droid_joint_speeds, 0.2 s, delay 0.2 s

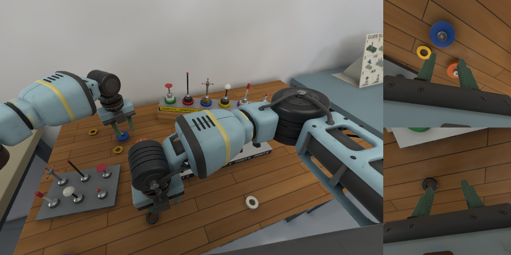R joints 106 6 -99 110 -98 84 -87, 333 42 57, 0 -2 -100, 21 -98 2, 55. L joints 107 22 -93 58 90 -84 62, 629 189 70, -1 -2 -100, 44 -90 1, 43. Torso joints 452. Base. Head -8 45. Camera 167 -11 519, 70 -10 -71, -14 -99 0

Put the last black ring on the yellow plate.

[-0.03, -0.15, -0.01, -0.14, -0.01, 0.00, 0.01, 0.50, -0.02, -0.04, 0.02, -0.21, 0.00, 0.00, -0.17, 0.61, 0.000, 0.000, 0.000, 0.00, 0.00, 0.00]
